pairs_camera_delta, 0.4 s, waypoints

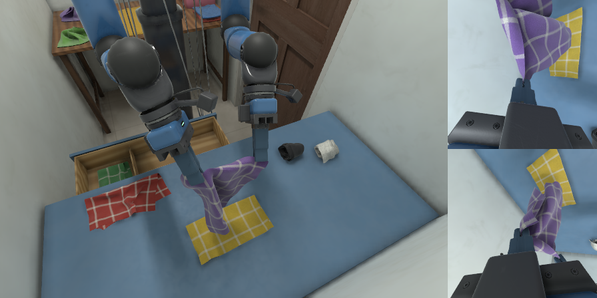R -55 54 430, 37 83 40, 3 -45 89, 2. L 83 15 496, 4 99 14, -9 -14 99, 2. Base. Camera 1444, 2 -61 -79

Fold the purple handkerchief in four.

R: position x=-12 y=+8 z=+13 rotation rx=+1.4 ry=+1.0 rz=-11.9 grip=+3 | L: position x=-3 y=-20 z=-23 rotation rx=+8.1 ry=-4.6 rz=-11.1 grip=-2 | base forward=+0 left=+0 turn_left=+0.0
